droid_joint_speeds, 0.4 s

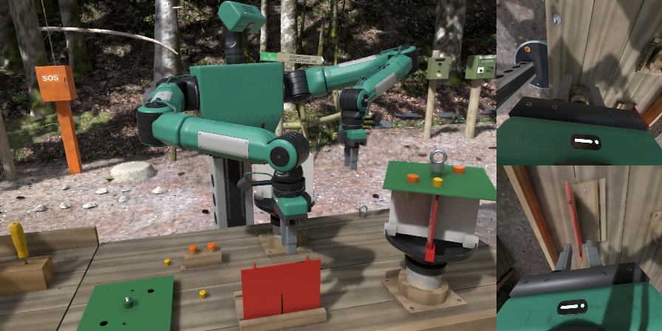R joints 85 14 -91 56 -93 85 -40, 754 -95 984, 0 0 -100, -99 13 0, 29. L joints 116 60 -123 130 93 -74 -34, 437 272 1030, 0 0 -100, 99 -17 0, 32. Torso joints 700. Base. Camera 1353 -361 1368, -91 28 -29, 30 95 -4

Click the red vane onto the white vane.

[-0.03, -0.08, -0.01, -0.12, -0.01, -0.03, -0.03, 0.73, -0.25, 0.43, 0.04, -0.12, -0.25, -0.03, -0.20, 0.71, 0.001, 0.000, 0.000, 0.000]
